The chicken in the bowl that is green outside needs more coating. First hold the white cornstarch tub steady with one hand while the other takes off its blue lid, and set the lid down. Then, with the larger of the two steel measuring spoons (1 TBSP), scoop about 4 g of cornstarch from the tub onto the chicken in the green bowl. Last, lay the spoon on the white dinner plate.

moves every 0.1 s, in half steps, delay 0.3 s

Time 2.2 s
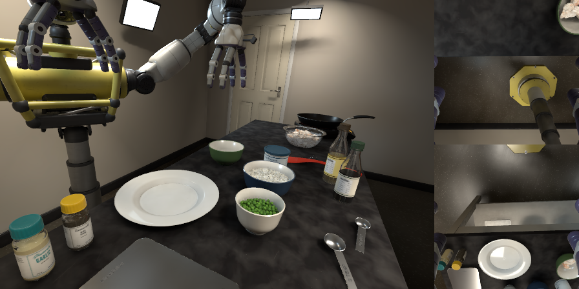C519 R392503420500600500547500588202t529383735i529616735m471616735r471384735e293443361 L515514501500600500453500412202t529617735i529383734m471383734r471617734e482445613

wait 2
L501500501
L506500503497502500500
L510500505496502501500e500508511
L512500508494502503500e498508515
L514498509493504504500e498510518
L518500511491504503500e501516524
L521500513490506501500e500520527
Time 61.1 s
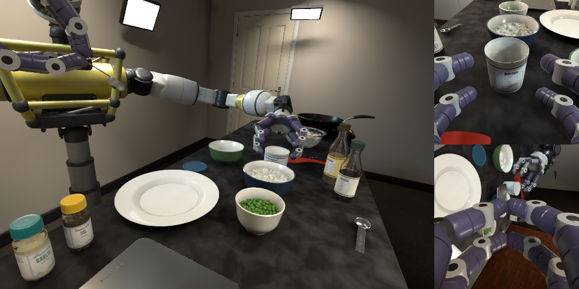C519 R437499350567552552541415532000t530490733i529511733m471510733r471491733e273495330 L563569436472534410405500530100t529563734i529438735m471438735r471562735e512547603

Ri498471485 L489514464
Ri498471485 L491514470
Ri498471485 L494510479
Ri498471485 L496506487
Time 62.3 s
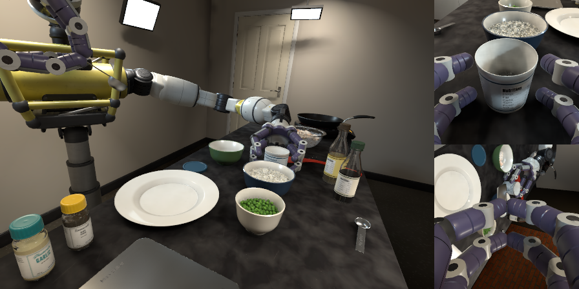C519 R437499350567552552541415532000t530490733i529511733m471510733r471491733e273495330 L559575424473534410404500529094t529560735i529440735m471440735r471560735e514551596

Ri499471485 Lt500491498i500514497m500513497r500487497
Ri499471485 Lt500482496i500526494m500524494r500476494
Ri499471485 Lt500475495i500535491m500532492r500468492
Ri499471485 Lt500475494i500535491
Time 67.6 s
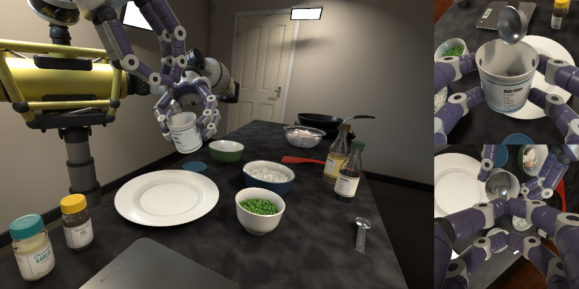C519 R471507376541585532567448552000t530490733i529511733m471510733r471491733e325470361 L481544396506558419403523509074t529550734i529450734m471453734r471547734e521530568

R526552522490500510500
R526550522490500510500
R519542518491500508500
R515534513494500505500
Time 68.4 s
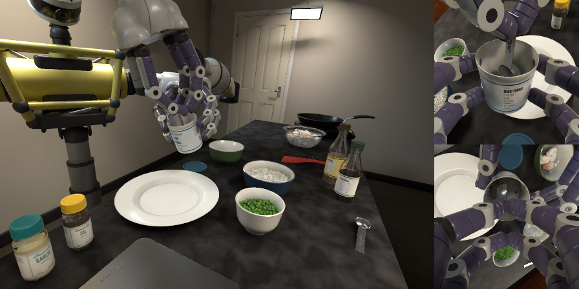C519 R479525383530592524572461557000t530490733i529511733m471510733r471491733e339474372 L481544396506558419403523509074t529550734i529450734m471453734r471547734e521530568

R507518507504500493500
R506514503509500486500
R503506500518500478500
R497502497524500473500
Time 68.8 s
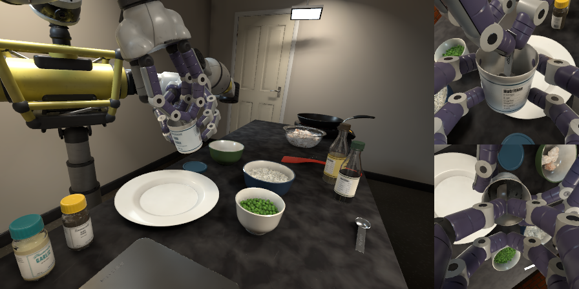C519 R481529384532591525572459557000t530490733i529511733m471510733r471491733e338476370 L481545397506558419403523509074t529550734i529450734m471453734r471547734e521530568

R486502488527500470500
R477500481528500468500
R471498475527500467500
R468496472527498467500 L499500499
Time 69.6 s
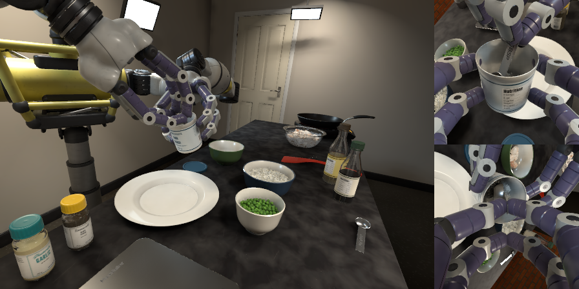C519 R475528380562562547549422539000t530490733i529511734m471510733r471491733e307497340 L481544396506558419403523509074t529550734i529450734m471453734r471547734e521530568

R471492475521498478500
R482496484515498486500
hold
hold
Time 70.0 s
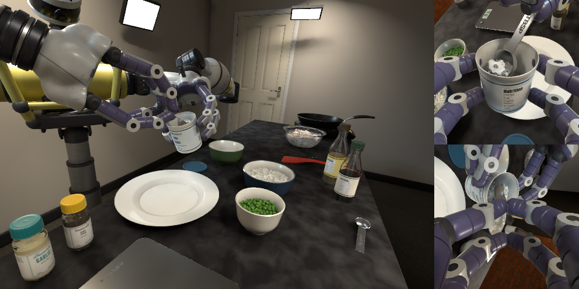C519 R468525373572542555533409526000t530490733i529511734m471510733r471491733e293515332 L481544396506558419403523509074t529550734i529450734m471453734r471547734e521530568

hold
hold
hold
hold
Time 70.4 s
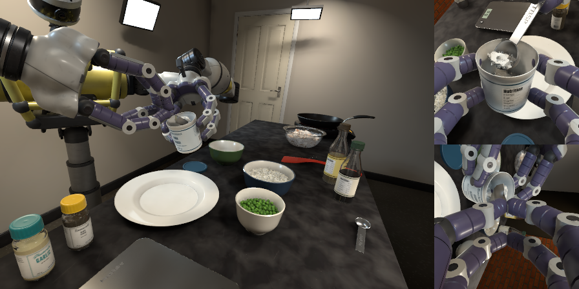C519 R468525373573538557530407523000t530490733i529511734m471510733r471491733e292518331 L481544396506558419403523509074t529550734i529450734m471453734r471547734e521530568

R496496496503500497500
R490492493504500496500
R484484485509500495500
R479474481512500492500 L501500501
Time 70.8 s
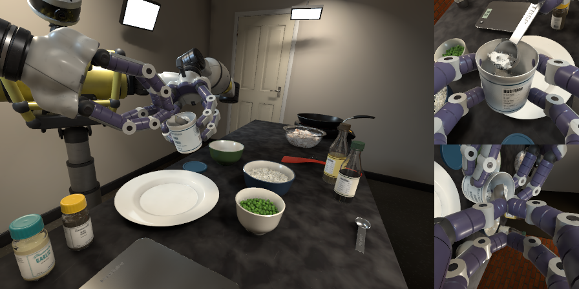C519 R467524373573537557529407523000t530490733i529511734m471510733r471491733e291519331 L481544396506558419403523509074t529550734i529450734m471453734r471547734e521530568

R478474477513500491500 L513500505
R477476478516500491500 L525500509497502503500
R484480485512500492500 L549502517494504505500
R490488493509500495500 L567506525494506508500e492502570
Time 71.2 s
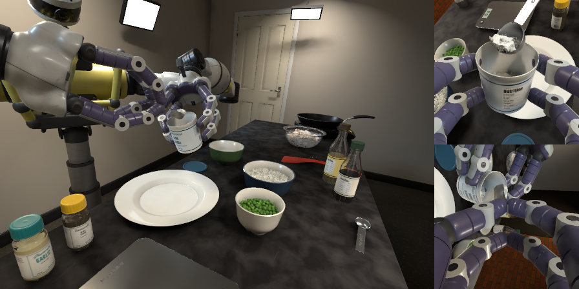C519 R463520369575530559525405516000t530490733i529511734m471510733r471491733e287523329 L482544397506558419403523509074t529550734i529450734m471453734r471547734e521530569

R500494503 L582506530493508510500e489500582
R508502512 L587504531491508511500e486502576
R518508525 L589506531490508510500e485508572
R526510533 L589506531490508510500e487506562
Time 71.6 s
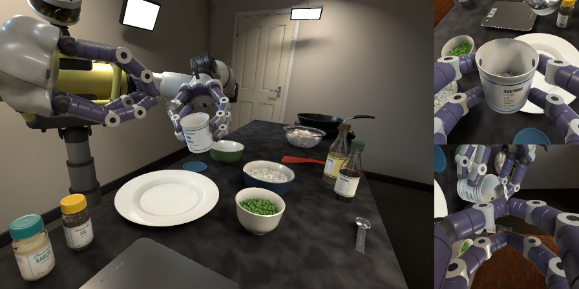C519 R461516367576523560521403510000t530490733i529511734m471510733r471491733e284527329 L492545400501555417403519512074t529550734i529450734m471453734r471547734e520531578

R531512542499500501500 L587506531491508508500
R536516551 L587504531493506510500
R540510558499500501500 L588504530491504511500
R540516558 L589506531490506510500
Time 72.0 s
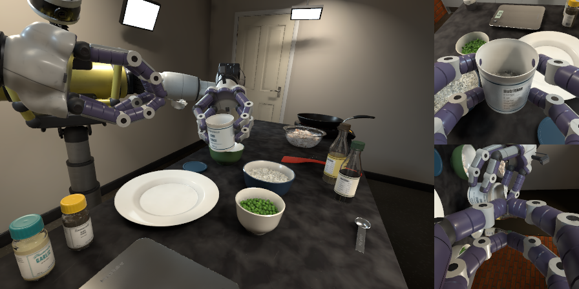C519 R466519373576523561522403510000t530490733i529511734m471510733r471491733e288527330 L512546407490549413402512518074t529550734i529450734m471453734r471547734e517533595

R540516558499500501500 L589508531491506508500
R541516555499500501500 L585508530491506508500
R539516557499500501500 L583512527493504507500
R539518557499502501500 L581520525494504508500
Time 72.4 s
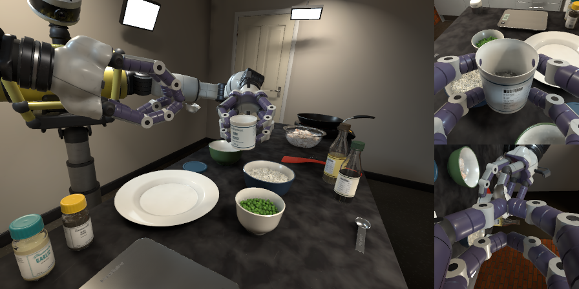C519 R475522386575525561523403511000t530490733i529511734m471510733r471491733e296526332 L530547414481542411403506523074t529550734i529450734m471453734r471547734e515536600

R538524555499502501500 L577532524496502507500e500514492
R535530552499502501500 L573542525496502504500
R535536549499500501500 L563548521497500503500
R534542548499500501500 L552556517497500503500
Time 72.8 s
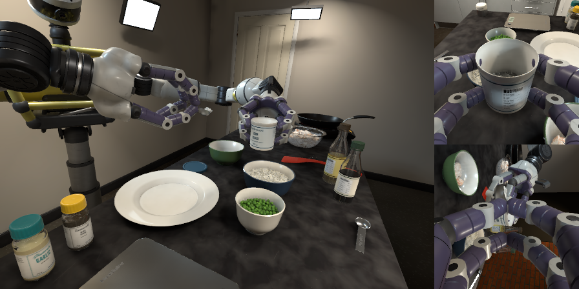C519 R483526397575526561524404512000t530490733i529511734m471510733r471491733e305524336 L547550420474537411404501528074t529550734i529450734m471453734r471547734e515540598

R534546548499500501500 L534564510
R531544545 L518564505
R530544543499502501500 L503558500
R530542541 L500556500
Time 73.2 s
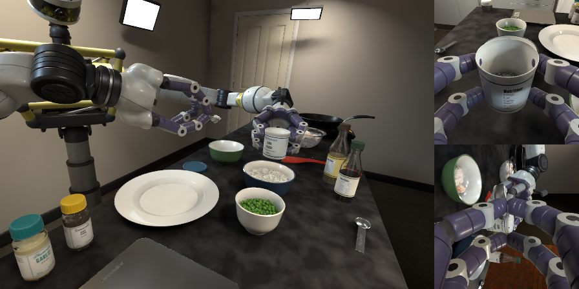C519 R491534408574528561525404513000t530490733i529511734m471510733r471491733e312526339 L558561424472533410405500530074t529550734i529450734m471453734r471547734e515545596

R527534538 L499544501
R522530532499500501500 L500532500
R515522522 L500520500
R508512512 L500510500
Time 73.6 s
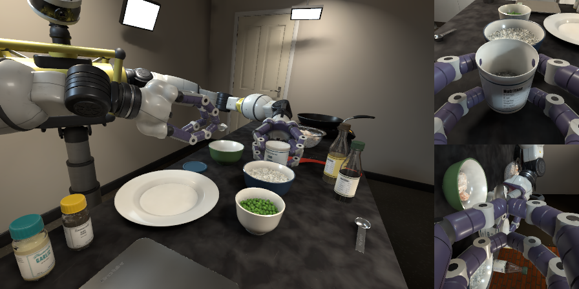C519 R497543417574528560526404513000t530490733i529511734m471510733r471491733e319528343 L559572424473533410404500529074t529550734i529450734m471453734r471547734e514550596

R504506504
hold
hold
L497500500
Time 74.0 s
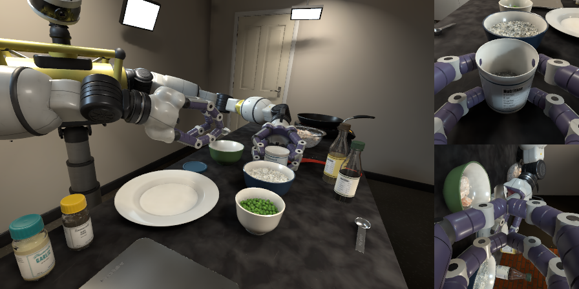C519 R499546420574529560526404514000t530490733i529511734m471510733r471491733e322529345 L559575424473534410404500529074t529550734i529450734m471453734r471547734e514550596

hold
L500500500
hold
hold
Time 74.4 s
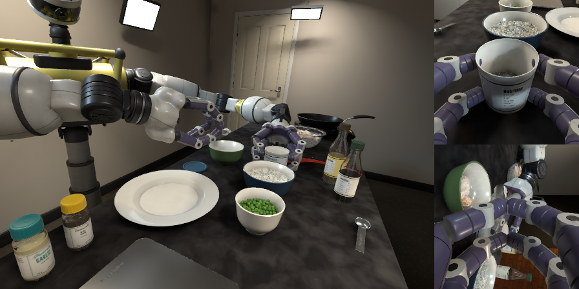C519 R499546420574529560526404514000t530490733i529511734m471510733r471491733e322529345 L559575424473534410404500529074t529550734i529450734m471453734r471547734e514550596

R506498503489496500500 Lt500487498i500518497m500516497r500484497
R511496506476490498500 L500500500501500501500t500501500i500501500m500501500r500499500
R521492513456480494500 Lt500502500i500498500m500498500r500502500
R526492519441472489500 Lt500504500i500496500m500496500r500504500
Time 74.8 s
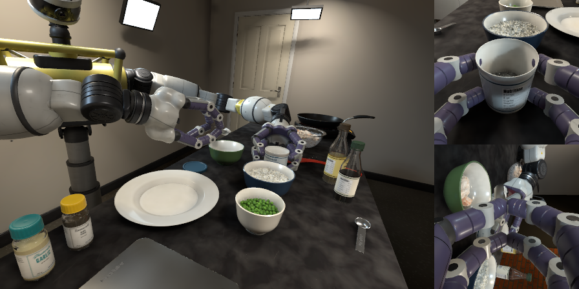C519 R500546420574531560526405517000t530490733i529511734m471510733r471491733e323528345 L559575424473534410404500529075t529550734i529450734m471453734r471547734e514550596

R528492521431464482500 Lt500509500i500490500m500488500r500512500
R521496519430460475500 Lt500513500i500487500m500485500r500516500
R512498516433456464500 Lt500508500i500492500m500489500r500511500
R507500516438452457500
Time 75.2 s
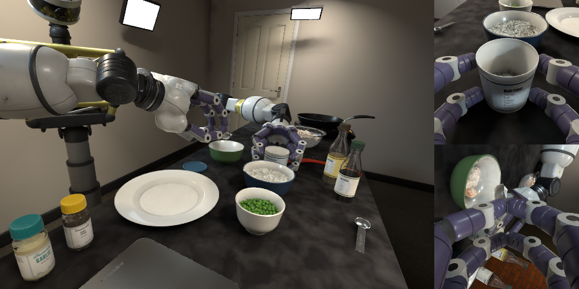C519 R504546423565547559510417555000t530490733i529511734m471510733r471491733e333517353 L559575424473534410404500529086t529556734i529444735m471447734r471553734e514550596

R501502516441450454500 Lm500499500
R497502517444450457500 L500500500
R494500520445450456500
R492502518445448456500
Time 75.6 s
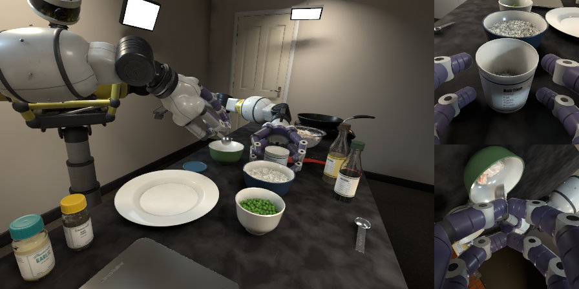C519 R505546426560556557465455582000t530490733i529511734m471510733r471491733e340516359 L559575424473534410404500529102t529564734i529436735m471436734r471563734e514550596

R488502517443450457500 L501498504
R485504516444450457500 L504492513
R482504516444448454500 L508482526e498484518
R484508512446448457500 L511476536e498480524
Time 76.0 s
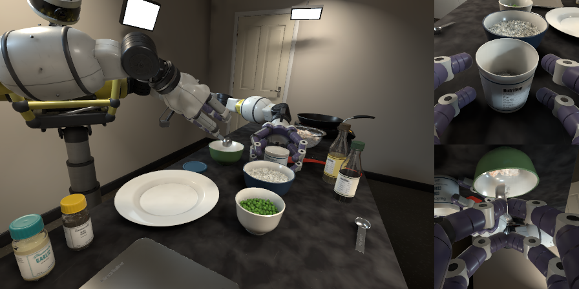C519 R504547429558560555431499573000t530490733i529511734m471510733r471491733e341517360 L559575424473534410404500529102t529564734i529436735m471436734r471563734e514550596

R484508509449452460500 L513470540e498478524
R486508508453456464500 L514462544
R488506505466468475500 L511448541
R493506504477478484500 L513438540
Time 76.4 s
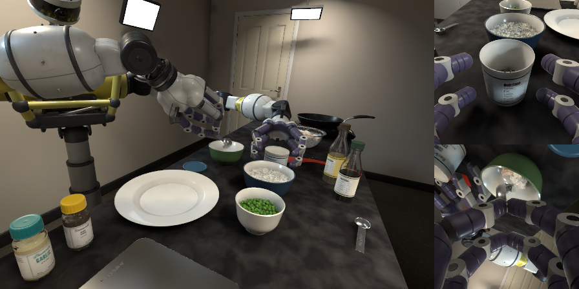C519 R500548433558564551419552527000t530490733i529511734m471510733r471491733e340518359 L561571431473534410404500528102t529564734i529436735m471436734r471563734e513546601

R497504503490488493500 L513426537
R499500501499496499500 L511420536
L510422531
L507432529
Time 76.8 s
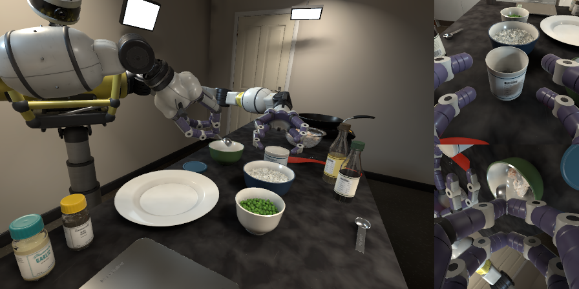C519 R498550433558565549425566502000t530490733i529511733m471510733r471491733e339519358 L564558439473534410404500528102t529564734i529436735m471436734r471563734e512541606

R500502500500500500500 L508450520499502501500
L507466513
R500500500499500499500 L503486506
L501496501
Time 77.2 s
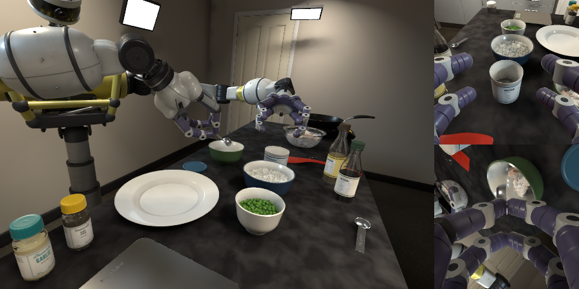C519 R498550433558565549425566502000t530490733i529511733m471510733r471491733e339519358 L566544445473534410404500528102t529564734i529436735m471436734r471563734e512537608

hold
hold
R499488496
R497472491
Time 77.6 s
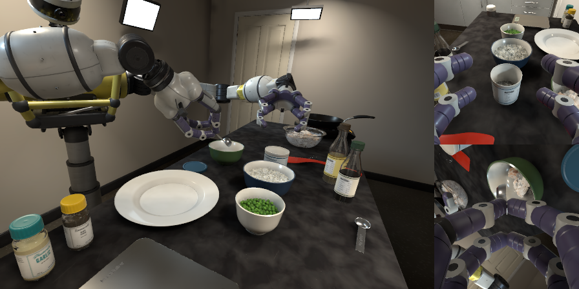C519 R498550433558565549425566501000t530490733i529511733m471510733r471491733e339519358 L566542446472534410404499529102t529564734i529436735m471436734r471563734e512537608

R496448481
R494436473501504504500
R490440463505512509500
R487458454509522516500
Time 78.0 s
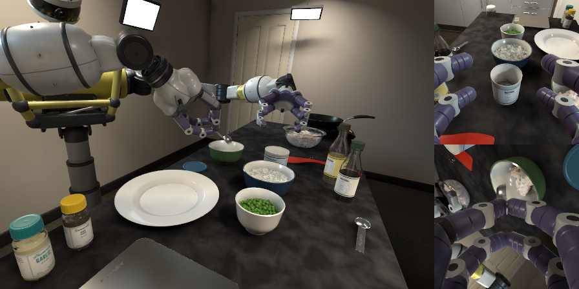C519 R498544432559565549425567501000t530490733i529511733m471510733r471491733e338516357 L566542446472534410404499529102t529564734i529436735m471436734r471563734e512537608

R486478442513532523500
R485490434516538526500
R483498431519542529500
R481498430517544530500
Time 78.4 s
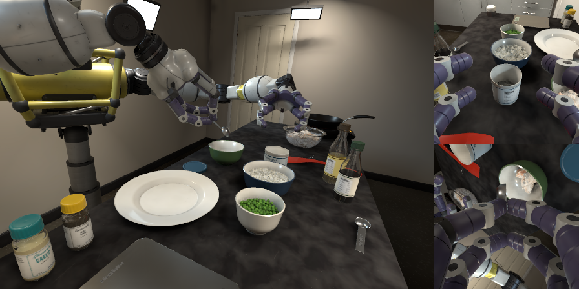C519 R495535422559568544420558517000t530490733i529511733m471510733r471491733e336507356 L566542446472534410404499529102t529564734i529436735m471436734r471563734e512537608

R483498431517542530500
R484496433517542530500
R484500430516544532500
R484498430516544532500
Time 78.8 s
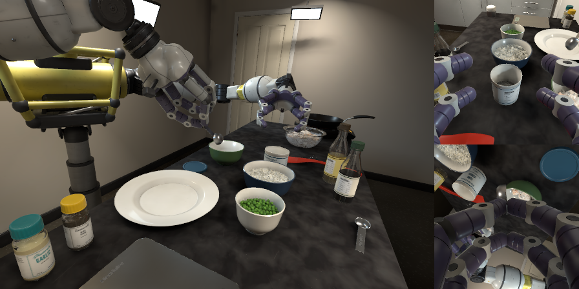C519 R491534407556574536421536549000t530490733i529511733m471510733r471491733e332500354 L566542446472534410404499529102t529564734i529436735m471436734r471563734e512537608

R484498433516542532500
R485498432516542532500
R485500432516542532500
R487500433515542530500
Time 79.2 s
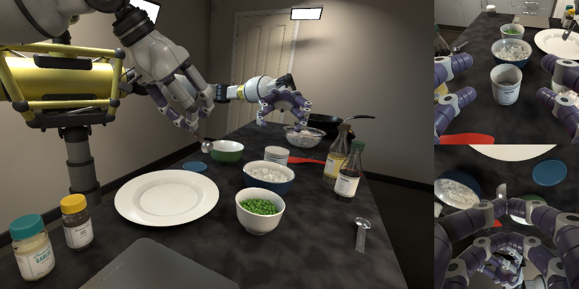C519 R487535392549581531436510576000t530490733i529511733m471510733r471491733e332493356 L566542446472534410404499529102t529564734i529436735m471436734r471563734e512537608

R488500434515542527500
R487500439513538526500
R490500452509530522500
R494500470505518514500
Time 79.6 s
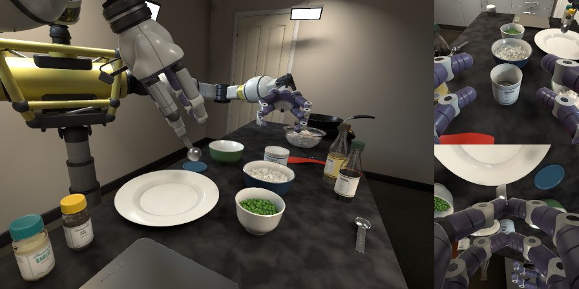C519 R484535378540587529462487592000t530490733i529511733m471510733r471491733e336489361 L566542446472534410404499529102t529564734i529436735m471436734r471563734e512537608

R498500489500508508500t500519491i500470484
hold
hold
hold
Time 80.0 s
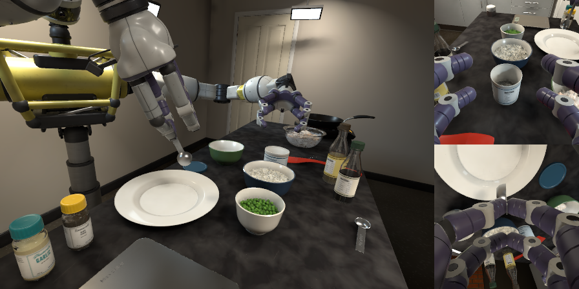C519 R482535370534589529479477595000t530490733i529511733m471510733r471491733e340488365 L566542446472534410404499529102t529564734i529436735m471436734r471563734e512537608

R501510499
R501520499
R500534500500502500500
R500544500
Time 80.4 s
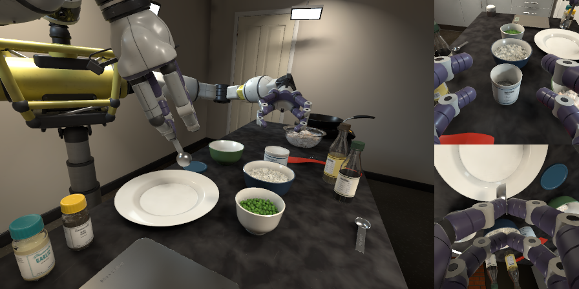C519 R482535370534590528479479595000t530490733i529511733m471510733r471491733e340487366 L566542446472534410404499529102t529564734i529436735m471436734r471563734e512537608

R500556500
R501560499
R501560499
R500550500
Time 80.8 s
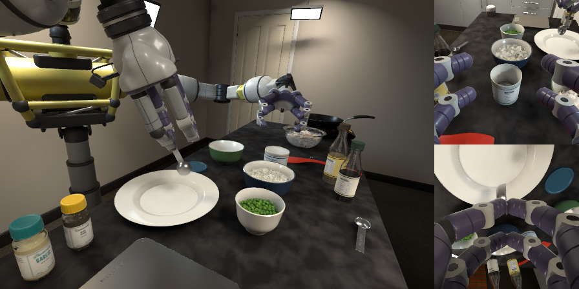C519 R482544370534590527480479596000t530490733i529511733m471510733r471491733e339492363 L566542446472534410404499529102t529564734i529436735m471436734r471563734e512537608

R499538501
R500524500499500499500
R499510499
hold
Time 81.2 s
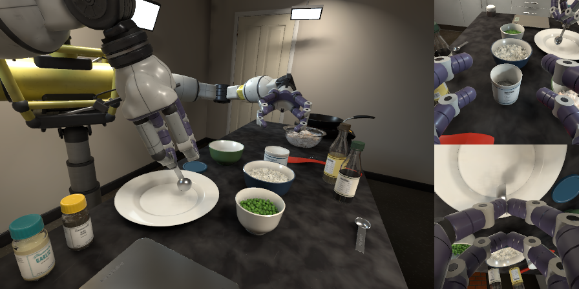C519 R482555370534590527480479596000t530490733i529511733m471510733r471491733e338497360 L566542446472534410404499529102t529564734i529436735m471436734r471563734e512537608

hold
R501500499
R499502499t500517492i500473486m500475487r500526487
R483514497503500500500t500512494i500480490m500481491r500519491
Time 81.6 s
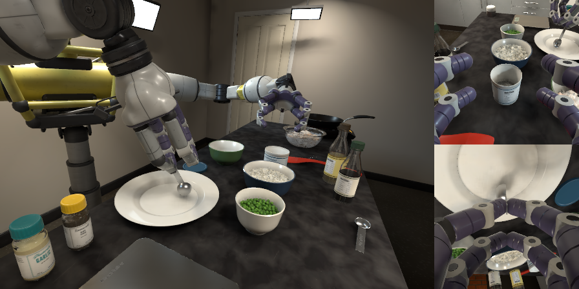C519 R482557370535590527480480596000t530490733i529511733m471510733r471491733e337498359 L566542446472534410404499529102t529564734i529436735m471436734r471563734e512537608

R466526493504500502500t500509496i500484493m500486494r500515493
R459534489t500507497i501487494m500489495r500512495 L499500499
R464538490t500506498i501490496m500491496r500509496
R470542495t500505498i501492497m500492497r500508497
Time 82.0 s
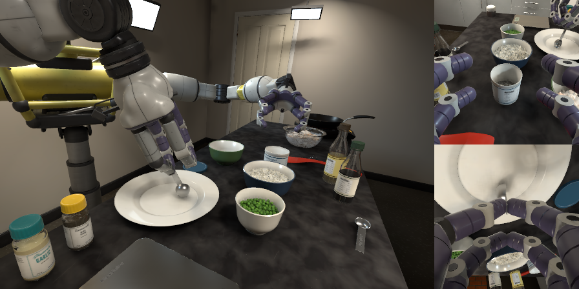C519 R479559369534590527480478596000t530490733i529511733m471510733r471490733e333499356 L566542446472534410404499529102t529564734i529436735m471436734r471563734e512537608

R473544495t500505498i501493497m500493497r500507497
R479546495t500504498i501494498m500494498r500506498
R486544497i501495498m500495498r500505498
R492530497501498501500
